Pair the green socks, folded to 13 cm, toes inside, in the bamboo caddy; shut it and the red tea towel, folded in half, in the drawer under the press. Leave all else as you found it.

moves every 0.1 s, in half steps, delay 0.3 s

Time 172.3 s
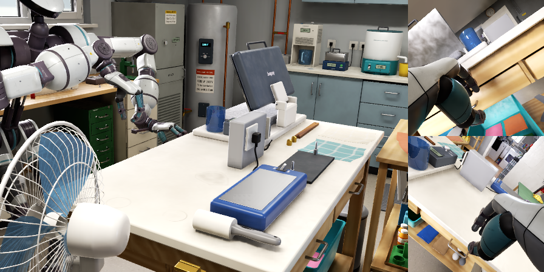C516 R433595647500600501594500466026t521535653i529581655m506581655e343560561 L474658749558574467435567537045t521475653i530410655m506409654e419550853

hold
hold
hold
hold
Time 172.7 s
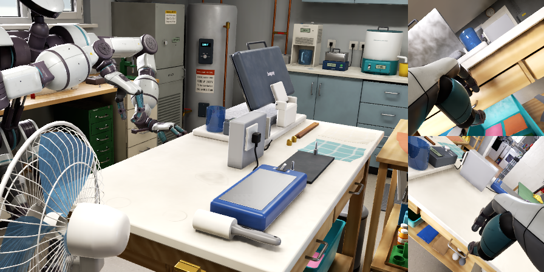C516 R434595647500600501594500466026t521535653i529581655m506581655e343560561 L474658749558574467435567537045t521475653i530410655m506409654e419550853

hold
hold
hold
hold
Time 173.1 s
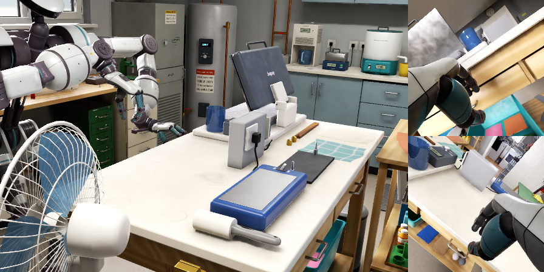C516 R434595647500600501594500466026t521535653i529581655m506581655e343560561 L474658749558574467435567537045t521475653i530410655m506409654e419550853

hold
hold
